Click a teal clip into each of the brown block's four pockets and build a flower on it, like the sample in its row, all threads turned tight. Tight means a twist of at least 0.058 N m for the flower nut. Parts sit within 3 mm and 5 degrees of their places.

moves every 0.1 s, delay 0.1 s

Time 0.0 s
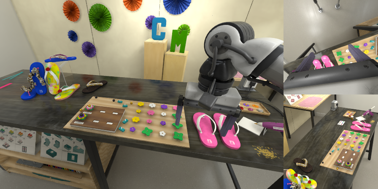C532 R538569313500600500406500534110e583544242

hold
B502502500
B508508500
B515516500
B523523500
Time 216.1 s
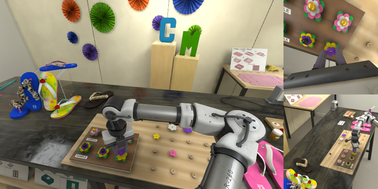C532 R475623331500600500591500542030e562567308

hold
R500502499
R500504499500501500500
R500509499
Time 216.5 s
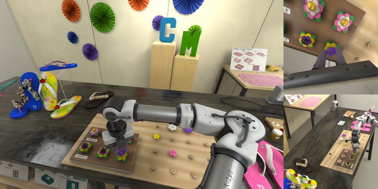C532 R475624331500600500591500541030e562567308

R500511499
R500508500
R500503500
hold
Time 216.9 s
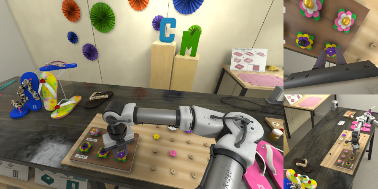C532 R475627331500600500591500541030e562569309

hold
R500500500500500500511
hold
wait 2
R500493502500499500489
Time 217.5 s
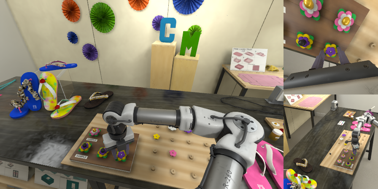C532 R475627331500600500591500541041e562568309

R499480504500496500500
R498475518500484500500
R496483540500465500500
R495494557499451500500
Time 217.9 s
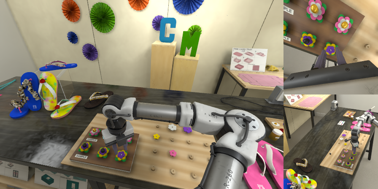C532 R475620336500600501583500555030e560567311

R495500562499446500500
R495501562500445500500
R494500562501445500500
R494500562501445500500
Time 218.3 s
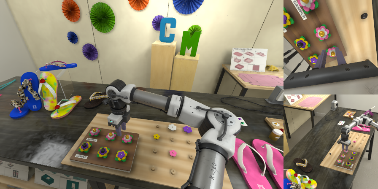C532 R473619361500600499521501598030e549572319

R495501561501446500500
R495502559501448500500
R496506548501458500500
R497512535501470500500
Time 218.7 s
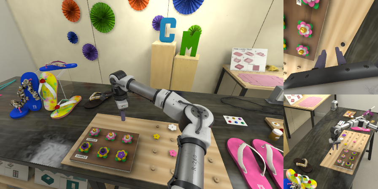C532 R471619386500600499449501586030e535574326

R499515520501482500500
R499516510501491500500
R500513504
R500508501
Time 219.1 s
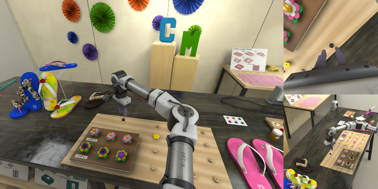C532 R470625393500600499430500572030e531577328

R500504500
hold
hold
hold
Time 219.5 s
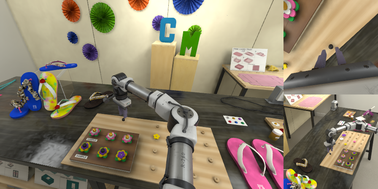C532 R470627394500600500430500572030e532577328

R499508500
R498515499
R499519499
R500517500
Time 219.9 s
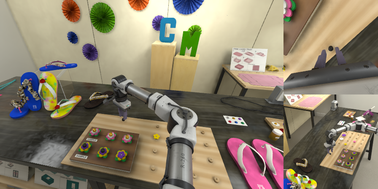C532 R470632393500600500431500572030e532580328

R500510500
hold
hold
R500500500500499500483
hold
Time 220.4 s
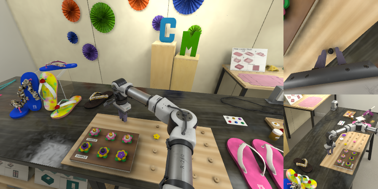C532 R470635393500600500431500572030e532581328

hold
hold
hold
hold
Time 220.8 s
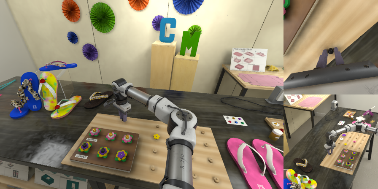C532 R470635393500600500430500571017e532581328

hold
R500500500500500500494
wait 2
R500485499
R501470495500497500500
R502462479500482500500
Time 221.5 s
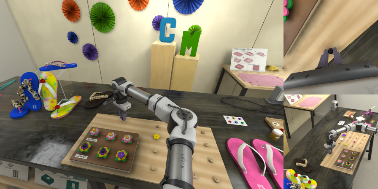C532 R470629393500600500429500570017e532578328

R504466460500465500500e526487489
R505478444500451500500e536496484
R506492435499444500500e538504482
R507500431498440499500e536505481
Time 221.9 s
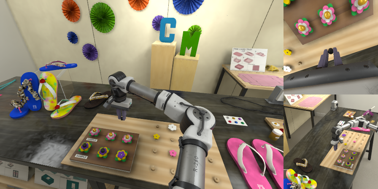C532 R471619372500600502401499515017e546575322

R507501431498440499500e533492479
R506500430498440500500e528492480
R506500432498442500500
R505501443499451500500
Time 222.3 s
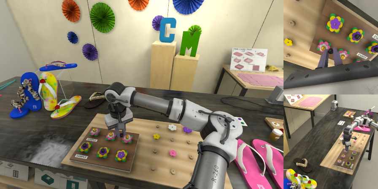C532 R474619344500600501424501435017e558574313

R504502457499463500500
R502505474499477500500
R501507487499488500500
R501507495499495500500
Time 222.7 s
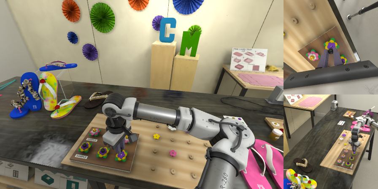C532 R475621331500600501453500412017e562577311

R500506498
hold
hold
hold
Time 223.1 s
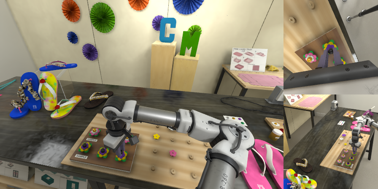C532 R475622330500600500454500411017e562578311

R501502501
R502504501
R502506501
R501506500500504500500
R500504500500524500500
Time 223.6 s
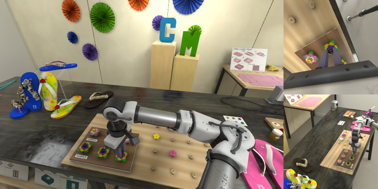C532 R476624331500600500454500411017e562579310

R500501500500546500500
R500500500500558500500
R500500500500560500500
R500501500500560500500
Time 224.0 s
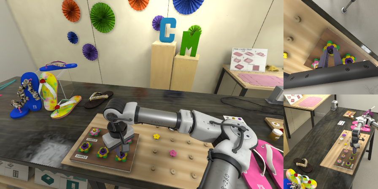C532 R476625331500600500410500457017e563574309

R500501500500560500500
R501501500500561500500
R501501500500561500500e501489497
R501501500500560499500
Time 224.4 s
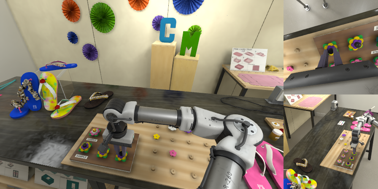C532 R475625331499600500409499542017e563569308

R501501501500560499500
R501501500500561500500
R501501500500561500500
R501501500500560499500
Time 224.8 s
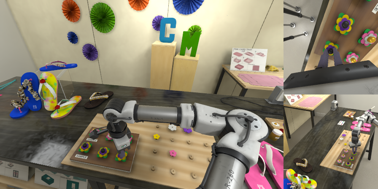C532 R475625331499600500474500596017e563563307

R501501500500560499500
R501501500500560499500
R501501500500560500500
R501501500500561499500e499492498
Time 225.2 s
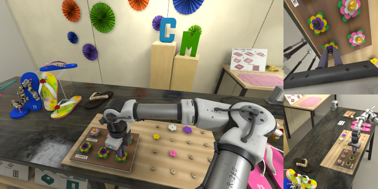C532 R475625331500600500556500583017e561555305

R501501500500561499500e499501501
R501501500500560499500
R501501500500560500500e501503500
R501501500500560499500e501503501
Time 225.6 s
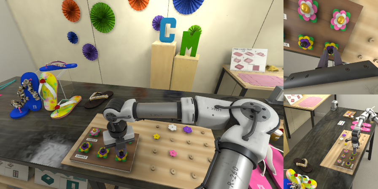C532 R475625331500600500600500510017e561555305

R501501500500560499500e499500501
R501501500500560499500e500502501
R501501500500561500500
R501501500500561500500e498487496
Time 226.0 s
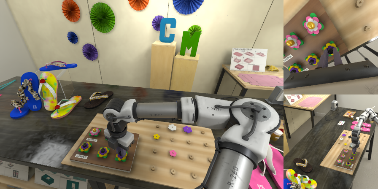C532 R475625331500600500572500430017e561555305

R501501500500556499500
R501501500500536499500
hold
hold
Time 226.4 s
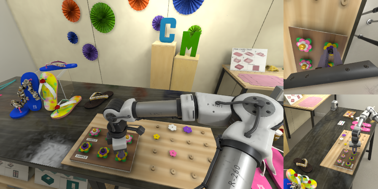C532 R475625331500600500515500401017e560550304

hold
R501501500500500500510
R501501500500500500506
hold
hold
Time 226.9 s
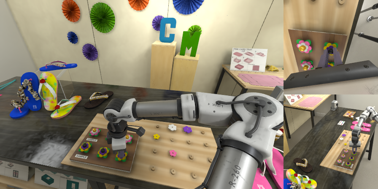C532 R475625331499600500514501401017e560550303

hold
hold
R500500500500487499500
R500500500500463500500e503514504
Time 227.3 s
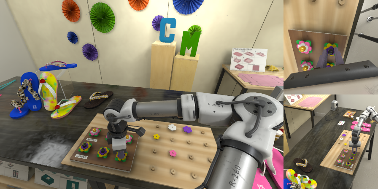C532 R476625331500600500516500401023e560550304

R499500500500446500500
R500500500500440500500
R499500500500439500500e503521506
R499500500500439500500
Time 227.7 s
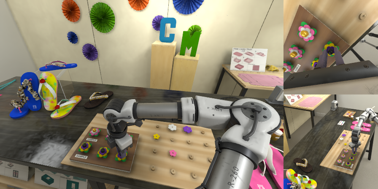C532 R476625331500600500580500439023e562558306

R500500500500439500500
R500500500500439500500
R500500500500439500500
R500500500500439500500
